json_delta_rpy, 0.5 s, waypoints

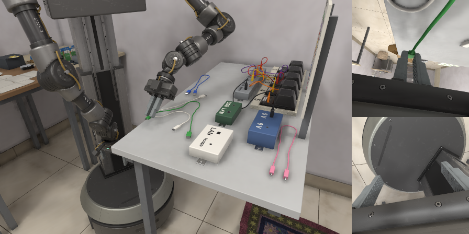R 130 -71 506, -20 6 -98, -76 -64 11, 110. L 395 35 848, 31 -66 -69, 91 42 1, 11. Base. Camera 1084 -253 1239, -76 43 -48, 51 86 -4

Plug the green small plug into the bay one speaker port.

{"right": {"position": {"x": -0.1, "y": 0.1, "z": 0.1}}, "left": {"position": {"x": -18.7, "y": 70.0, "z": 107.6}, "rotation": {"roll": -6.3, "pitch": -12.9, "yaw": -4.9}, "grip": 0.00}, "base": {"forward": 0.0, "left": 0.1, "turn_left": 0.0}}
